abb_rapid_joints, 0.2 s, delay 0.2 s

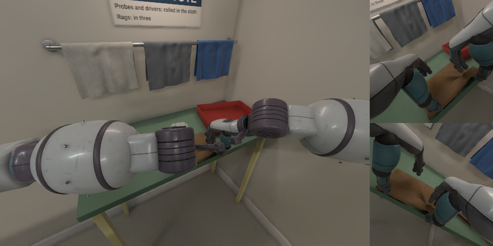R joints 107 79 -73 137 51 -62 55, 628 -267 51, 13 3 -99, 97 19 13, 36, tips 21 30 153, 30 86 154, 6 86 155. L joints 118 23 -87 129 28 -95 96, 640 -136 69, 28 -16 -95, -95 9 -30, 98, tips 21 2 153, 30 -116 156, 6 -118 154. Torso joints 269. Base. Head -17 33. Camera 266 -26 437, 80 -25 -54, -29 -96 0
T_ROB_R: MoveAbsJ [107.5,78.6,-72.5,137.3,51.3,-62.4,55.4], vmax, fine, tool0;
T_ROB_R: g_MoveTo 35.6;
T_ROB_R: Set_thumb [21.4,29.9,153.5];
T_ROB_R: Set_index [29.9,86.0,154.4];
T_ROB_R: Set_middle [5.7,85.7,154.7];
T_ROB_L: MoveAbsJ [117.7,22.9,-86.5,128.6,28.4,-94.9,96.1], vmax, fine, tool0;
T_ROB_L: g_MoveTo 98.5;
T_ROB_L: Set_thumb [21.4,1.8,153.4];
T_ROB_L: Set_index [29.5,-116.1,155.7];
T_ROB_L: Set_middle [5.9,-118.1,154.3];
Set_torso [268.5];
Set_base [0.0,0.0,0.0];
Set_head [-17.0,33.0];

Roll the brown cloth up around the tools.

T_ROB_R: MoveAbsJ [107.0,82.4,-71.9,137.9,53.2,-60.0,53.2], vmax, fine, tool0;
T_ROB_R: g_MoveTo 35.9;
T_ROB_R: Set_thumb [21.4,29.5,153.6];
T_ROB_R: Set_index [29.9,86.1,154.4];
T_ROB_R: Set_middle [5.7,86.0,153.9];
T_ROB_L: MoveAbsJ [118.6,20.6,-83.4,123.1,35.8,-98.1,94.7], vmax, fine, tool0;
T_ROB_L: g_MoveTo 89.7;
T_ROB_L: Set_thumb [21.4,-3.4,153.3];
T_ROB_L: Set_index [29.6,-114.6,154.8];
T_ROB_L: Set_middle [6.0,-114.5,154.3];
Set_base [0.0,-0.2,0.0];
